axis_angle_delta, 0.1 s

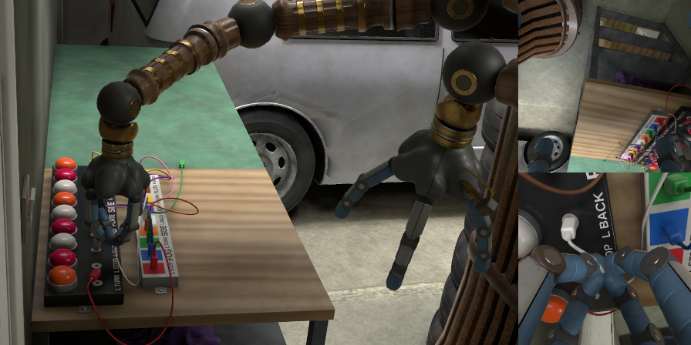R 814 -66 78, 2 5 -100, -57 82 3, 0, tips 0 -11 176, 10 -1 175, 0 9 175, -10 -1 175. L 395 367 322, 5 -20 -98, 53 83 -15, 195, tips 0 110 179, 110 0 179, 0 -110 179, -110 0 179. Base. Camera 891 1336 885, -23 -88 -42, -97 20 10

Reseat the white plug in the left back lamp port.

right position: -1.9 -0.4 0.9; rotation: 0.02 0.99 0.11 0.3; gripper: 0.0; thumb: 0.0 2.0 -1.4; index: -2.9 0.1 -2.2; middle: 0.0 -2.7 -2.1; ring: 2.8 0.1 -2.1
left position: 0.0 0.0 0.0; rotation: 0.80 -0.60 0.11 0.1
base: 0.0 0.0 0.0
